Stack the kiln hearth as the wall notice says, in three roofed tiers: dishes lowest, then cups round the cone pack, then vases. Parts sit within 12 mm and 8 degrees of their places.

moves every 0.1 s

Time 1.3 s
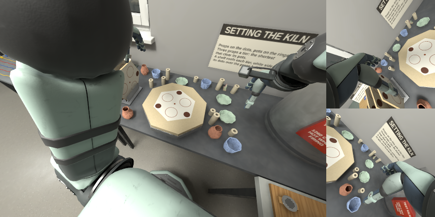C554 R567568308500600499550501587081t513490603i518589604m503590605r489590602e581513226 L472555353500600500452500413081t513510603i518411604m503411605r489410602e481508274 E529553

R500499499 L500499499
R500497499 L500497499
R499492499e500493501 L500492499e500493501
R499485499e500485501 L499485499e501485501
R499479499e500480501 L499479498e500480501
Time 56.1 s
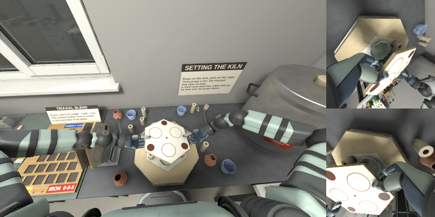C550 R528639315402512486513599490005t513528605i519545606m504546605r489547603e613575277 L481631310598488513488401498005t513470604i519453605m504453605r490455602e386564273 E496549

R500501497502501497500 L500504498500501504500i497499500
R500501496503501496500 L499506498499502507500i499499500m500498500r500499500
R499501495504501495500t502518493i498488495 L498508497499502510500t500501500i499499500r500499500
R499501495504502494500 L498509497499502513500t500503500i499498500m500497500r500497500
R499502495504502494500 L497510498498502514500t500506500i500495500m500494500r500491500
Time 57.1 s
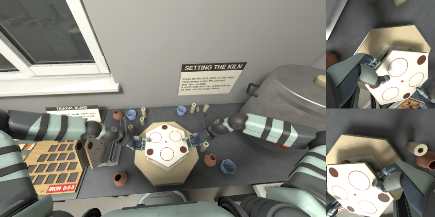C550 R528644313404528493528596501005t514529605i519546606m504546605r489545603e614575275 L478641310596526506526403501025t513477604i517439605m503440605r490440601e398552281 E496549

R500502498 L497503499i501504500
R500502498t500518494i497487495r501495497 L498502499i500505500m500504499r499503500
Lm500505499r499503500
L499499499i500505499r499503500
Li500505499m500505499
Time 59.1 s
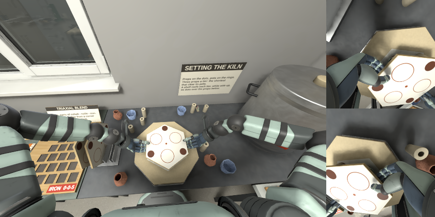C550 R531648313405529492529596501023t513522605i517558605m504557605r490558601e614576276 L476648309595530507530405503020t513477604i518445605m503445605r490444602e399555283 E496549

R516496501i501498500r500498501 L483497498e486501487
R515494501 L483495498e489497488
R512493500 L487493499
R507496500 L493495499
R502499499
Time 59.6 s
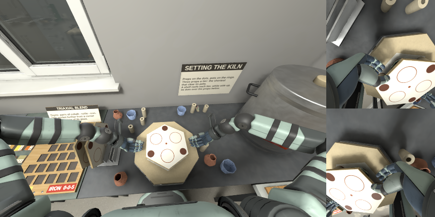C550 R538645314405529492529596502021t513522605i518556605m504556605r490556602e617575272 L469646309595530507530405503020t513477604i518445605m503444605r490444602e394553278 E496549

hold
hold
hold
R501487502501499499500t500498500i500502500m500502500r500503500
R503475507503497497500t500494500i500506500m500506500r500506500
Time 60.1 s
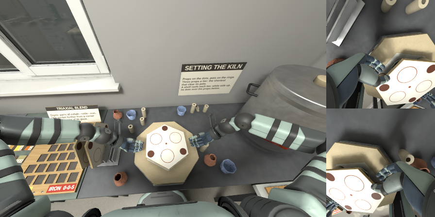C550 R538644314405529491529596502022t513522605i518556605m504556605r490557602e617575271 L469646309595530507530405503020t513477604i518445605m503444605r490444602e394553278 E496549

R507475520507493493500t500491500i500509500m500509500r500509500
R511482533511489489500t500489500i500511500m500511500r500510500
R515492547515484484500t500489500i500511500m500511500r500511500 L499500500
R519500556518481481500t500489500i500511500m500511500r500511500
R520504559519480480500t500489500i500511500m500511500r500511500
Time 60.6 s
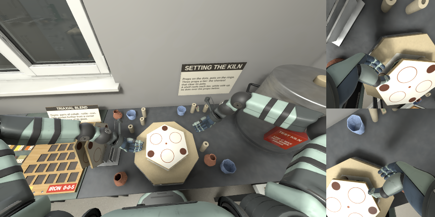C550 R545638334418553479546583531052t513508605i518572605m504572605r490572602e608565283 L469646309595530507530405503020t513477604i518445605m503444605r490444602e394553278 E496549

R520504559520480479500t500488500i500511500m500511500r500511500
R520504557520480479500t500488499i499508500m500511500r500511500
R520505557520480479500t500489498i499508499m500511500r500509500
R520506557520480479500t500491498i500509498m500510499r500510498e468504523
R520508557520480480500
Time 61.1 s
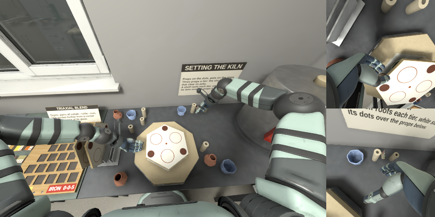C550 R558641366453586480550545574081t513490603i517587605m504589605r489588602e590560298 L469646309595530507530405503020t513477604i518445605m503444605r490444602e394553278 E496549

R519517555520481481500r500504499
R519526552519482481500
R515533542516485484500
R512535532513488488500
R508530521509492492500
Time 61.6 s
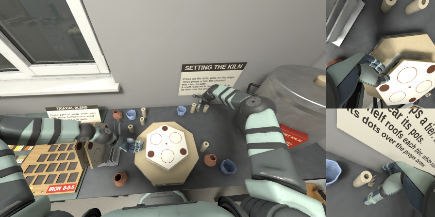C550 R568655391485599498532507595081t512487603i518591603m504592604r489592601e576573306 L469646309595530507530405503020t513477604i518445605m503444605r490444602e394553277 E496549

R506522512506496495500
R503512504503498498500
hold
R500500498
hold
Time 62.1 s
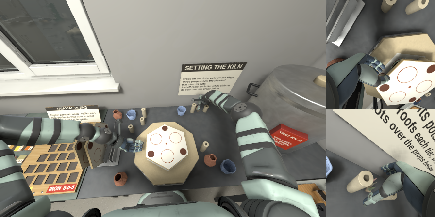C550 R569661395490599502528501596081t512487603i518591603m504592604r489592601e573580307 L469646309595530507530405503020t513477604i518445605m503444605r490444602e394553277 E496549

R500501498
R500508497
R500515496
R500521496500501500500
R501523497
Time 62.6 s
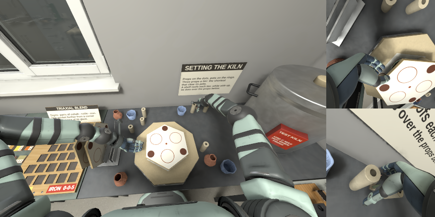C550 R569669394490599502529501596081t512487603i518591603m504592604r489592601e572584308 L469646309595530507530405503020t513477604i518445605m503444605r490444602e394553277 E496549

R500521497
R500516497
R500509498
R499505498
R499501496
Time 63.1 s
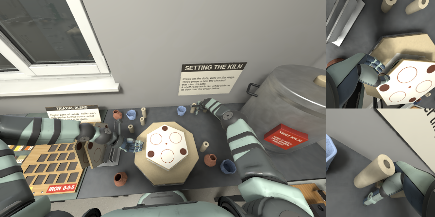C550 R569676394490599502528501596081t512487603i518591603m504592604r489592601e568592307 L469646309595530507530405503020t513477604i518445605m503444605r490444602e394553277 E496549

R499500491
R497499484
R494499478
R493499474
R493499473
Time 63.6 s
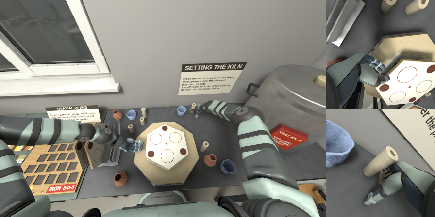C550 R566676385490599503529500596081t512487603i518591603m504592604r489592601e577584306 L469646309595530507530405503020t513477604i518445605m503444605r490444602e394553277 E496549

R494499479
R496498487e508498497
R499495495
R501491502
R502483506500500501500
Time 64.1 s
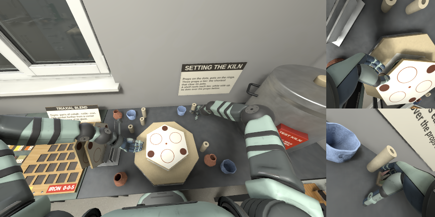C550 R565673381490599502528501596081t512487603i518591603m504592604r489592601e581580304 L469646309595530507530405503020t513477604i518445605m503444605r490444602e394553277 E496549

R502477507
R504474509
R504474511
R504480511
R503487509
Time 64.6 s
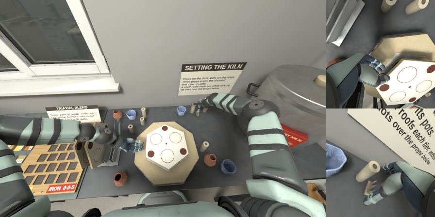C550 R567661387489599502529501596081t512487603i518591603m504592604r489592601e581574305 L469646309595530507530405503020t513477604i518445605m503444605r490444602e394553277 E496549

R501493504
R500497501
hold
hold
R503489499501501501500t500503501i500498501m500498501r500498501 L499489501502500501500t500502500i500497500m500498500r500497500
R508480500502502504500t500507502i500495502m500495501r500494501 L497480504504502503500t500506500i500494500m500494500r500494500
